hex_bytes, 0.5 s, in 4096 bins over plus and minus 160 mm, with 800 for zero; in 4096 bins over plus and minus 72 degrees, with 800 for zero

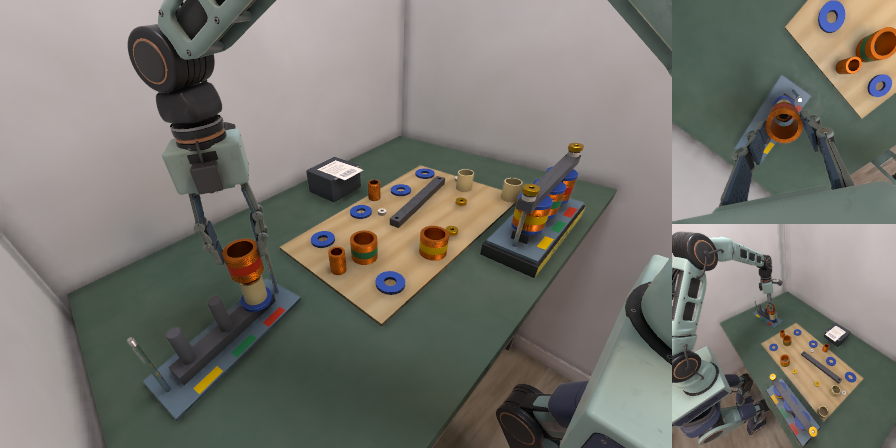R -189 316 409, 0 100 0, 98 0 22, 57. Base. Camera 1276, -5 57 82, 100 9 0

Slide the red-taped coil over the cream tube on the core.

80D7FD91D800800800A3A800800800
